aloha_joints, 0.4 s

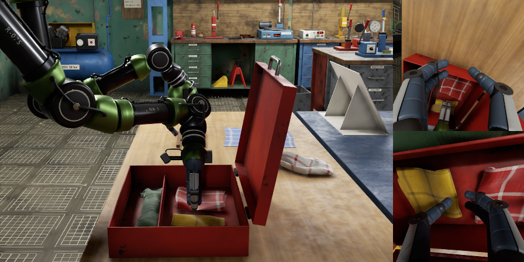R joints -35 27 58 -40 -110 -61, 528 -2 54, 1 -11 -99, -2 99 -11, 22, tips 0 -20 146, 12 19 147, -12 19 147. L joints 8 -3 119 -5 -76 -172, 492 288 167, 0 0 -100, 96 28 0, 37, tips 0 28 146, 12 -27 147, -12 -26 147. Torso joints 760. Base. Camera 536 -1098 545, 0 96 -27, 100 0 0
[0.138, -0.047, 2.069, -0.094, -1.329, -3.007, 0.29, 0.000, 0.028, 0.146, 0.012, -0.027, 0.147, -0.012, -0.026, 0.147, -0.614, 0.474, 1.013, -0.692, -1.920, -1.069, 0.18, 0.000, -0.020, 0.146, 0.012, 0.019, 0.147, -0.012, 0.019, 0.147, 0.760, 0.000, 0.000, 0.000]

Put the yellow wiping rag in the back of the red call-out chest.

[0.138, -0.047, 2.068, -0.094, -1.329, -3.007, 0.29, 0.000, 0.028, 0.146, 0.012, -0.026, 0.147, -0.012, -0.026, 0.147, -0.566, 0.330, 1.263, -0.616, -1.922, -1.141, 0.18, 0.000, -0.021, 0.146, 0.012, 0.020, 0.147, -0.012, 0.019, 0.147, 0.760, 0.000, 0.000, 0.000]
